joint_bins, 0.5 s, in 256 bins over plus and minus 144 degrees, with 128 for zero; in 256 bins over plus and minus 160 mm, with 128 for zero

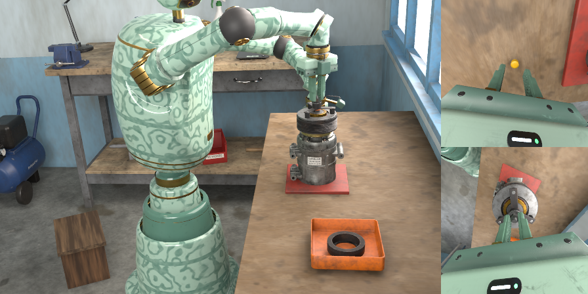R joints 130 16 -118 84 150 -93 134, 522 -81 279, -2 0 -100, 76 64 -2, 16. L joints 84 31 -94 94 105 -95 76, 497 135 50, 0 0 -100, -30 -95 0, 38. Torso joints 293. Base. Camera 680 -1615 797, -27 88 -40, 96 26 -7

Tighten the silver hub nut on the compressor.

129 128 127 128 129 130 134 19 128 128 128 128 128 128 128 89 128 128 128 128
